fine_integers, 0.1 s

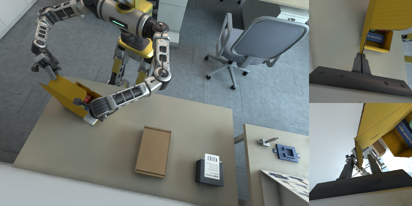R 524 -78 246, 41 90 -15, -36 0 -93, 42. L 576 165 189, 2 -42 -91, -100 1 -2, 2. Base. Camera 727 512 916, -45 -16 -88, -49 87 9
52398,-7848,24648,-16037,6377,-719,4218,57560,16518,18908,19764,-19953,4606,183,0,0,0

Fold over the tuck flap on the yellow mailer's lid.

52394,-7807,24657,-16042,6365,-738,4461,57564,16557,18895,19755,-19924,4610,0,7,1,0
